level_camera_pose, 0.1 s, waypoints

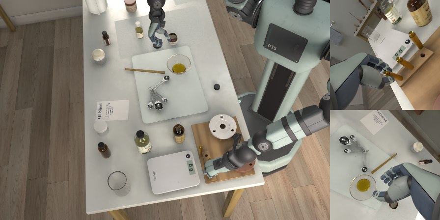R -72 985 929, 55 83 -9, -83 56 2, 32, tips 13 17 104, 18 61 106, 3 61 105, -10 62 102. L 100 1121 395, 0 100 0, 99 0 14, 7, tips 13 -28 104, 20 -50 106, 5 -46 105, -8 -34 50. Base. Camera 1196, -6 86 51, 100 7 0
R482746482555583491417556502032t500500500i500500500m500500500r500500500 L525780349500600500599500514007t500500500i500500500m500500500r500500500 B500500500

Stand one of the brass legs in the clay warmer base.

Rt500499500m500499500 L525775349500600501599500512000t501496499i499503499m500501500r500499499
